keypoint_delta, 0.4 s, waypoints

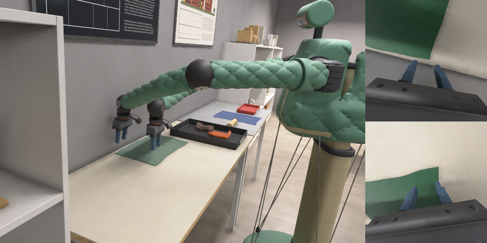R -95 526 1332, 4 100 7, -39 8 -92, 45. L -286 527 1395, -11 98 14, -42 8 -91, 45. Base. Camera 618, 2 28 96, 100 -8 0

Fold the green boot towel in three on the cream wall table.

R493507477501501499497500501 L494507504496500502497500501 B500500500
